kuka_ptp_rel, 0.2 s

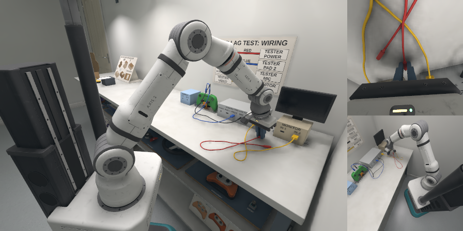R joints -28 33 95 5 33 -11, 622 309 22, 27 19 -94, -58 82 0, 10. Torso joints 366. Base. Camera 299 -367 434, -12 89 -43, 99 12 -2

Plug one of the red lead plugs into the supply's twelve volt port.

PTP_REL {A1 -1.13, A2 -4.41, A3 2.18, A4 -0.38, A5 1.27, A6 1.50}
GRIP(0.0)
